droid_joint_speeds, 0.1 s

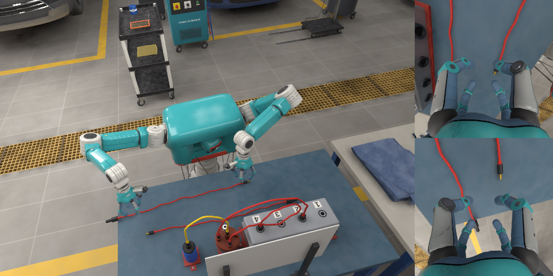R joints 108 105 -83 111 -73 87 -91, 427 -441 117, 20 2 -98, 52 -85 9, 54, tips 0 -34 123, 34 0 123, 0 34 123, -33 0 123. L joints 142 51 -108 110 -56 65 -48, 422 86 118, 16 -5 -98, -53 -85 -4, 45, tips 0 29 123, 29 0 123, 0 -29 123, -29 0 123. Torso joints 256. Base. Camera 1148 -230 1213, -68 15 -72, 28 96 -6

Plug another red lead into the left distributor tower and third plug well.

[-0.13, 0.04, -0.13, 0.10, -0.28, 0.26, -0.47, 0.57, 0.000, 0.000, 0.000, 0.000, 0.000, 0.000, 0.000, 0.000, 0.000, 0.000, 0.000, 0.000, -0.08, -0.07, -0.06, 0.15, 0.08, 0.24, -0.36, 0.65, 0.000, 0.000, 0.000, 0.000, 0.000, 0.000, 0.000, 0.000, 0.000, 0.000, 0.000, 0.000, -0.007, 0.000, 0.000, 0.00]
